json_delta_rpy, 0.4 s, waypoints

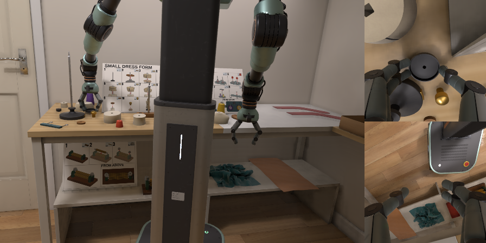R 112 -245 767, 0 0 -100, 0 100 0, 59, tips 0 -39 145, 12 38 146, -12 38 146. L 350 572 788, 0 0 -100, 8 -100 0, 50, tips 0 33 146, 12 -34 147, -12 -34 147. Base. Camera -1034 -99 1151, 96 11 -27, 13 -99 6

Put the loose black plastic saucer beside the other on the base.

{"right": {"position": {"x": -0.3, "y": -0.1, "z": 0.0}, "thumb": {"thumb_x": 0.0, "thumb_y": -0.3, "thumb_z": 0.0}, "index": {"index_x": 0.0, "index_y": 0.4, "index_z": 0.0}, "middle": {"middle_x": 0.0, "middle_y": 0.3, "middle_z": 0.0}}, "left": {"position": {"x": -25.7, "y": -119.8, "z": 100.1}, "rotation": {"roll": -0.1, "pitch": 0.0, "yaw": 0.0}, "grip": 0.28, "thumb": {"thumb_x": 0.0, "thumb_y": -11.1, "thumb_z": -2.0}, "index": {"index_x": 0.0, "index_y": 8.6, "index_z": -1.1}, "middle": {"middle_x": 0.0, "middle_y": 9.5, "middle_z": -1.3}}, "base": {"forward": 0.0, "left": -0.1, "turn_left": 0.0}}
